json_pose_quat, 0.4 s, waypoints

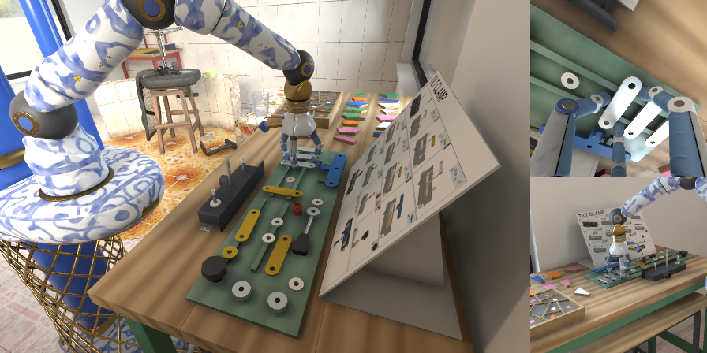R 524 304 873, 0 -1 -100, 1 100 -1, 52, tips 0 -23 146, 33 20 147, -35 20 147. Base. Camera 704 -356 1246, -34 79 -52, 93 36 -6
{"arm": {"position": [0.524, 0.304, 0.873], "rotation": [0.000, 0.003, 1.000, -0.004], "gripper": 0.052, "thumb": [0.000, -0.023, 0.146], "index": [0.033, 0.020, 0.147], "middle": [-0.035, 0.020, 0.147]}, "base": [0.000, 0.000, 0.000]}

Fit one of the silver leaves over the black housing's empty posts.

{"arm": {"position": [0.524, 0.304, 0.872], "gripper": 0.034, "thumb": [0.000, -0.016, 0.145], "index": [0.026, 0.015, 0.145], "middle": [-0.027, 0.016, 0.145]}}
